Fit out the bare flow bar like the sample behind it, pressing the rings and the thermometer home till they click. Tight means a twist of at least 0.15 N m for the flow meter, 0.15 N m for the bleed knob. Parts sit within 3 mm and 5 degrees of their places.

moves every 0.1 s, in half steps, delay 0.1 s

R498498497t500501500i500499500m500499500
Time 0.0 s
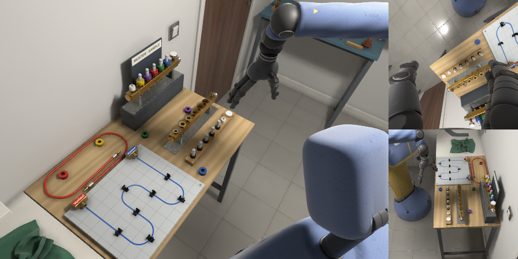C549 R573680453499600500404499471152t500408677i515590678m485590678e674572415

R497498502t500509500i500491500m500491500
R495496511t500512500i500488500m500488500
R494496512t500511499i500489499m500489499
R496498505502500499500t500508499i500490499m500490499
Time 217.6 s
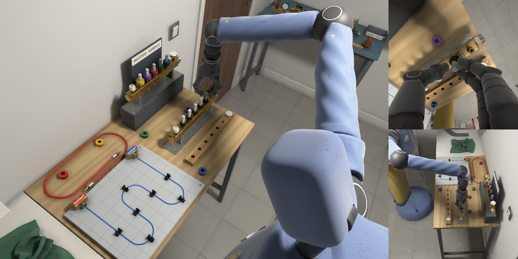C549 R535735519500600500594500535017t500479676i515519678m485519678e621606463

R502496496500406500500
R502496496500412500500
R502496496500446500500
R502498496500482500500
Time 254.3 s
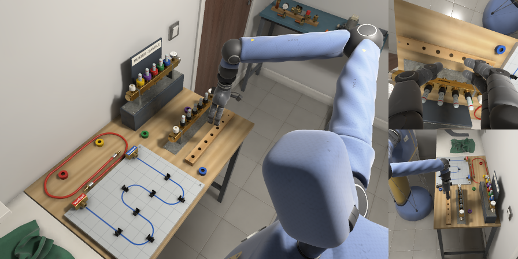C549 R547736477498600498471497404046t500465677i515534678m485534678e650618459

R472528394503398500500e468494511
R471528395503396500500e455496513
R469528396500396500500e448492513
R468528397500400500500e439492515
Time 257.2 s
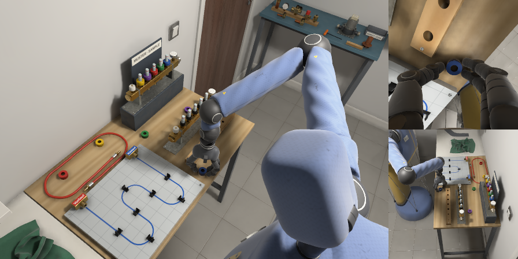C549 R533770430500600500600500492037t500470677i515529678m485530678e619637471

R500498497500498500500t500505500i500494500m500495500
Rt500505500i500494500m500495500
R500498497500498500500t500501500i500499500m500499500
R499498496500496500500t500516494i500488496m500489496
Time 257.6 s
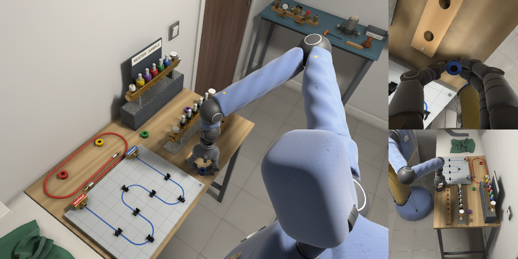C549 R533770430500600500600500492028t500474677i515524679m485525678e619637471

Rt500530486i500477490m500478491
Rt500540478i500468485m500469486
Rt500538479m500470487
Rm500469487
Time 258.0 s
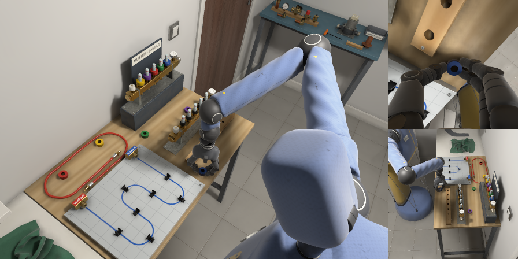C549 R533770430500600500600500494024t500477676i515523678m485524677e619637471

R500494497t500537481
R499480498
R499464498
R500448503500502500500
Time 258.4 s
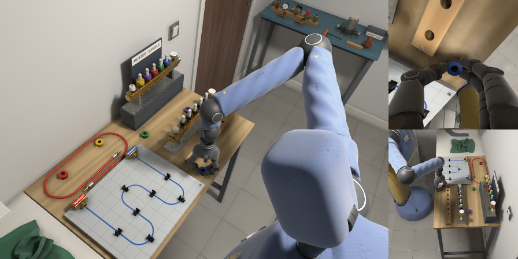C549 R533769430500600500600500494024t500477675i515523678m485524678e620636471

R499436513500504500500e532468489
R501432536500504500500e541466485
R502436560500506500500e548474485
R503440586499508498500e551480485
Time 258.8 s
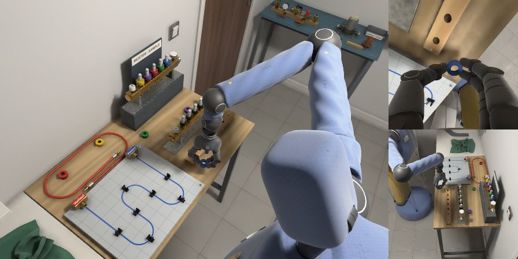C549 R533756434499600500600501492024t500477675i515523678m485524678e626629468

R502442605499508498500e547484486
R503444609502508499500e538488487
R501442610503510500500e526486488
R501440610502510499500e519484491
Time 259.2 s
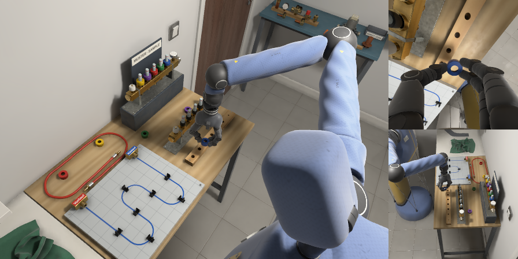C549 R534744456500600499599500486024t500477675i515523678m485524678e636625465

R501444610502508499500e511486495
R503448614502508499500e498486497
R503454614502508499500e490488500
R502464612504508499500e484490502
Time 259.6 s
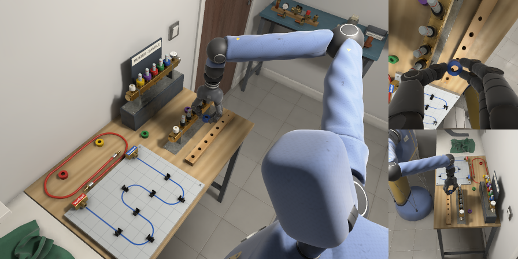C549 R535732481500600499598500479024t500477675i515523678m485524678e638621464

R502474605504508499500
R503482592503508498500
R502490580502506499500
R501494569503504500500
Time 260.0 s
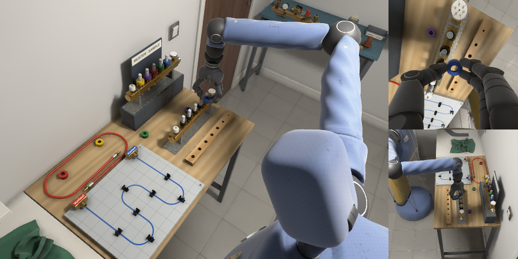C549 R535727502500600499597500474024t500477675i515523678m485524678e633619464

R500496554504504499500
R501498542
R500498530
R499496516
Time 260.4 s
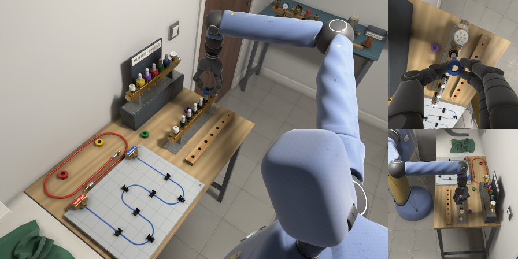C549 R536726516500600499596500471024t500477675i515523678m485524678e628619466

hold
hold
hold
R501512494e497506502
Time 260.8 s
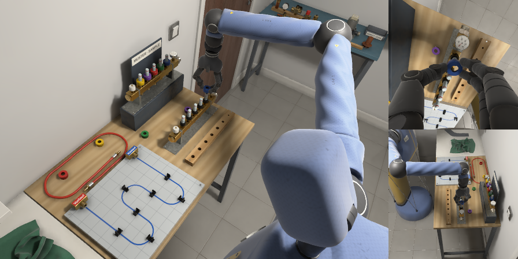C549 R536726520500600500596500471024t500477675i515523678m485524678e627619466

R503526493e495508504
R501528494e496516505
R499524496e496518505
R499522496
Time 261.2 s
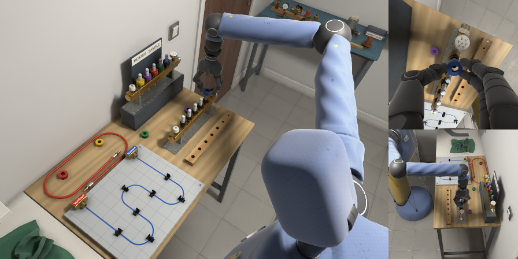C549 R536731520500600500596500471024t500477675i515523678m485524678e627620466

R501520494t500536481i500468485m500469486
R500522497
R500526497
R499528498
